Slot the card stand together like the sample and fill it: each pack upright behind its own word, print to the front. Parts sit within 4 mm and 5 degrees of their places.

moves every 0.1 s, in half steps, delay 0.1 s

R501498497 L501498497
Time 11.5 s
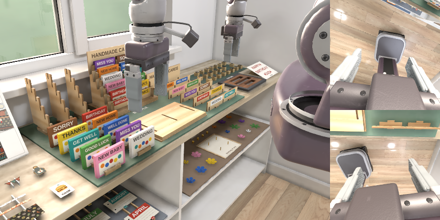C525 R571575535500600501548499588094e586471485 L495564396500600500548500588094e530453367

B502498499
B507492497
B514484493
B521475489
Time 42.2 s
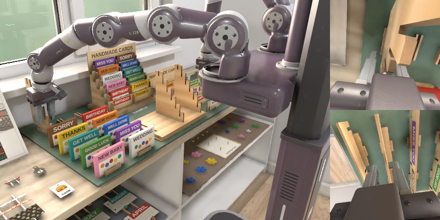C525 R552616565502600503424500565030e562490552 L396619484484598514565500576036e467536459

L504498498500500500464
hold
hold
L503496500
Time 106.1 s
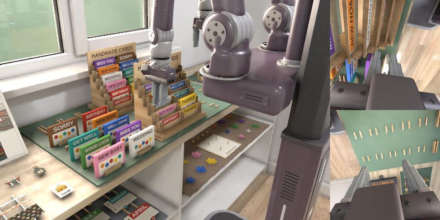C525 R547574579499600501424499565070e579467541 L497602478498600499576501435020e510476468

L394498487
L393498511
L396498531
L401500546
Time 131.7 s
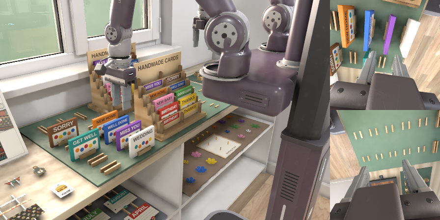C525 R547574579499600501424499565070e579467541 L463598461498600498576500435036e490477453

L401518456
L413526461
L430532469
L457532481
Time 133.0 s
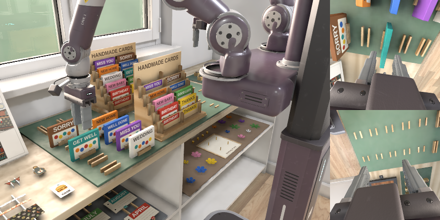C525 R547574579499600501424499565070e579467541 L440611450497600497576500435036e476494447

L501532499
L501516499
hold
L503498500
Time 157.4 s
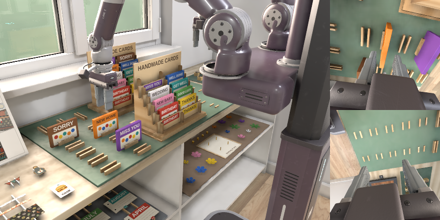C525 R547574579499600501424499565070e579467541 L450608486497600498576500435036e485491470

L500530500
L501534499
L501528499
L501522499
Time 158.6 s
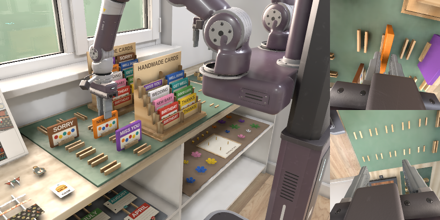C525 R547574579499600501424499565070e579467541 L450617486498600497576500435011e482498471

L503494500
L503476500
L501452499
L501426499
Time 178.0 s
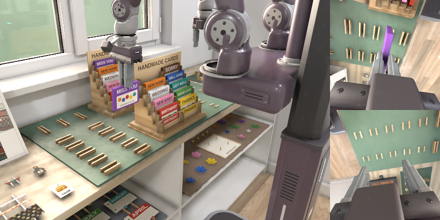C525 R547574579499600501424499565070e579467541 L472578470494600504576507436011e512463452

L511422546509500508500
L528446557506502506500
L550472569
L566490579
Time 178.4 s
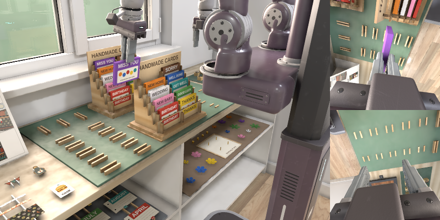C525 R547574579499600501424499565070e579467541 L475562480487599509575516436011e525457449

L570498583
L567500578
L560502568
L544508553
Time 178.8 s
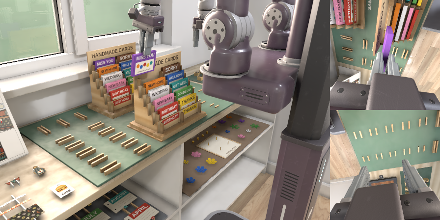C525 R547574579499600501424499565070e579467541 L490561498487599509575516436011e531457455

L522514535
L508512518
L502506507
hold
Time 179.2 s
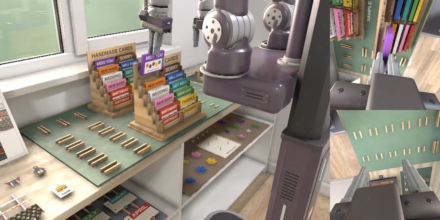C525 R547574579499600501424499565070e579467541 L494563505488599510575516436011e530458458

hold
L500522500
L497544503
L496554504
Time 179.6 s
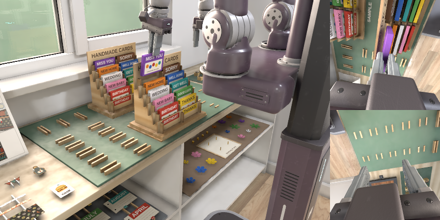C525 R547574579499600501424499565070e579467541 L494565505488599510575516436011e529459460

L496548504
L499540501
L500528500
L500516497
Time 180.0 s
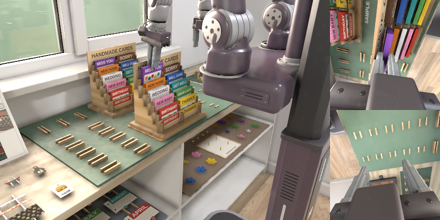C525 R547574579499600501424499565070e579467541 L493576507488599510575516436011e524463467

hold
hold
hold
L501504499
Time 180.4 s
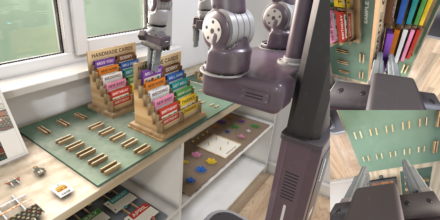C525 R547574579499600501424499565070e579467541 L492578506488599510575516436011e523464468

L501508499500500500510
L501506499500500500503
L503500497
L508486494
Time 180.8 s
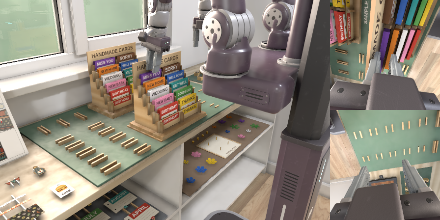C525 R547574579499600501424499565070e579467541 L493579506488599510575516436021e522465469

L514472485
L506468473
L493476461497500497500
L469488446494498492500
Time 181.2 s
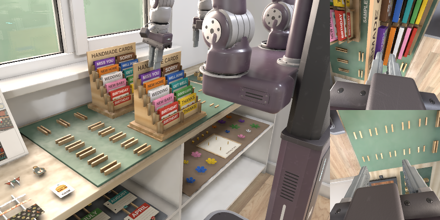C525 R547574579499600501424499565070e579467541 L494575504488599510575516436014e525462465

L449496432493498490500
L439500422493500490500
L434498421491500492540
L430498425491500495540
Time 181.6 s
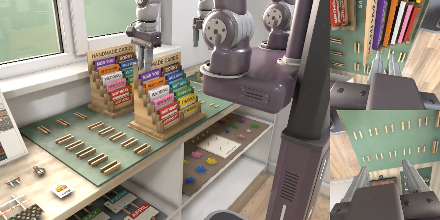C525 R547574579499600501424499565070e579467541 L485574491494600506576508436014e520461459

L426500430493500496540
L419500437493500496516
L418498444
L422500454497500500500
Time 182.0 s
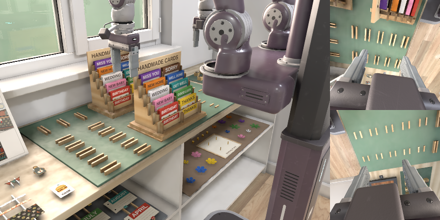C525 R547574579499600501424499565070e579467541 L469574476499600502576502435070e510464455

L434500462
L453498474
L471498484
L487498493499500501500
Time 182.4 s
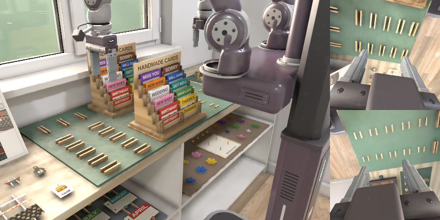C525 R547574579499600501424499565070e579467541 L455574468500600501576501435070e502467452

hold
L500498500
hold
hold
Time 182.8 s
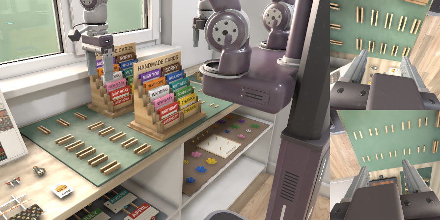C525 R547574579499600501424499565070e579467541 L453574468500600500576500435070e501468452

hold
hold
hold
hold
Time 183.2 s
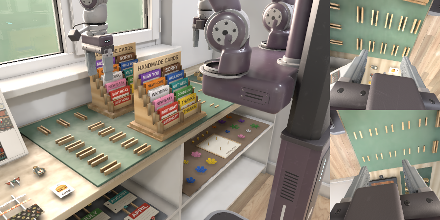C525 R547574579499600501424499565070e579467541 L453574468500600500576501435070e501468452

hold
hold
hold
hold
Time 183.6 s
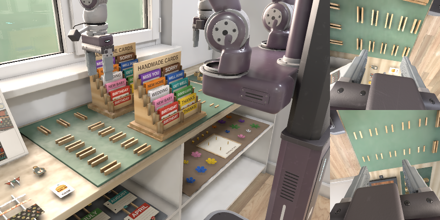C525 R547574579499600501424499565070e579467541 L453574468500600500576501435070e501468452

done
